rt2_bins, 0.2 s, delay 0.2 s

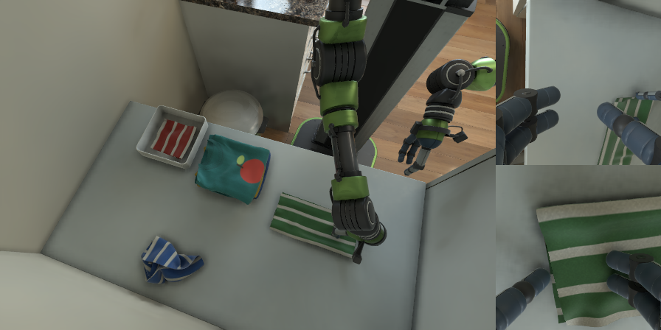R 513 88 19, 0 -4 -100, 8 -100 4, 49, tips 0 -34 146, 12 32 147, -12 33 147. L 283 148 127, 42 6 -91, 89 14 42, 33, tips 0 25 146, 12 -24 147, -12 -25 147. Base. Camera 709 -109 831, -32 -20 -93, -43 90 -5

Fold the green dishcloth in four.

0 128 127 128 128 128 128 195 128 137 126 128 121 127 128 122 127 128 128 128 128 128 128 189 128 128 128 128 128 128 128 128 128 128 128 128
